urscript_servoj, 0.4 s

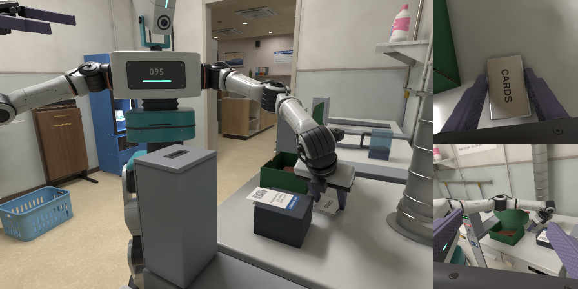R joints 50 56 5 104 -40 88 -9, 356 -214 1343, 3 99 -15, 94 -8 -32, 128. L joints 75 30 -88 39 -119 105 138, 508 478 872, -39 48 -79, 77 63 0, 57. Torso joints 395. Base. Camera 1065 62 1206, -95 16 -26, 17 99 -1
servoj([0.8736, 0.9720, 0.0810, 1.8093, -0.7020, 1.5333, -0.1542]) # right
rq_move(0) # right
servoj([1.3075, 0.5263, -1.5348, 0.6745, -2.0784, 1.8342, 2.4048]) # left
rq_move(142) # left
set_torso([0.395])
set_base([0.000, 0.000, 0.0000])

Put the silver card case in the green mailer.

servoj([1.4104, 0.5839, -1.5516, 0.8655, -2.1058, 1.9008, 2.3304]) # left
rq_move(162) # left
set_base([0.000, 0.000, 0.0002])
